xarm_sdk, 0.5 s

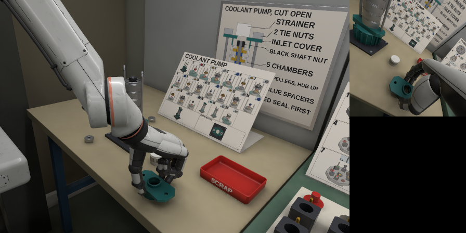R 401 -340 34, 0 0 -100, 100 -5 0, 54, tips 22 28 176, 34 103 178, 9 104 178, -14 58 83, -30 58 75. Base. Camera 46 -711 457, 68 61 -41, 69 -72 7
arm.set_servo_cartesian([400.7, -340.4, 34.4, 179.9, 0.2, 86.9])
arm.set_gripper_position(336)
arm.move_thumb(21.6, 28.3, 176.3)
arm.move_index(34.0, 103.4, 177.8)
arm.move_middle(9.1, 103.6, 177.7)
arm.move_ring(-13.6, 58.2, 83.2)
arm.move_little(-30.3, 58.0, 75.4)
base.move(0.0, 0.0, 0.0)

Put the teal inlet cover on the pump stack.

arm.set_servo_cartesian([402.4, -337.8, 78.2, 179.9, 0.2, 86.9])
arm.set_gripper_position(243)
arm.move_thumb(23.7, 58.1, 169.3)
arm.move_index(32.5, 88.0, 174.9)
arm.move_middle(7.9, 89.1, 173.7)
arm.move_ring(-14.8, 60.7, 79.6)
arm.move_little(-30.3, 59.0, 72.4)
base.move(0.0, -0.2, 0.0)
